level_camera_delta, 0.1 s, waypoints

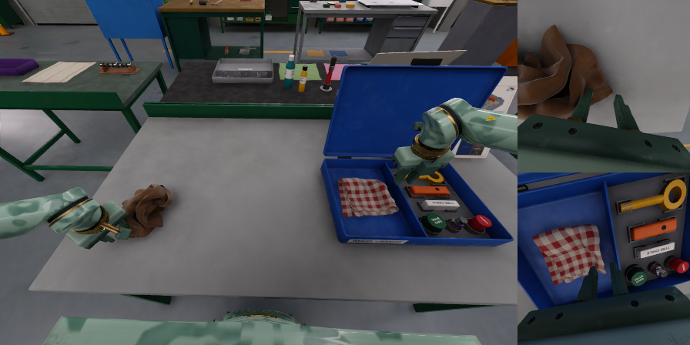R 434 440 337, 15 99 0, 99 -15 -2, 23. L -421 537 216, -19 97 17, -54 4 -84, 38. Base. Head 2 50. Camera 565, 0 77 64, 100 0 0

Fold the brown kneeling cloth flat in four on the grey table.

R500500500500500501500 L501486493500499499500 B500500500 E505498
